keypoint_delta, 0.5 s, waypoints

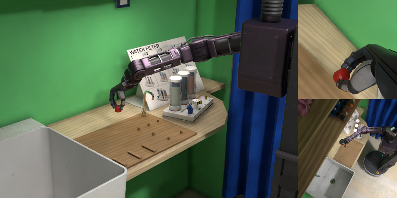R -130 640 1561, 0 100 1, -79 0 61, 21, tips 13 21 104, 20 55 105, 5 54 106, -8 34 51, -17 33 46. Base. Camera 733, 0 36 93, 100 0 0

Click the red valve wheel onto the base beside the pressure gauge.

R557390512490501510511501490t501514496i499494498m500492497r500500497l500500498 B500500500
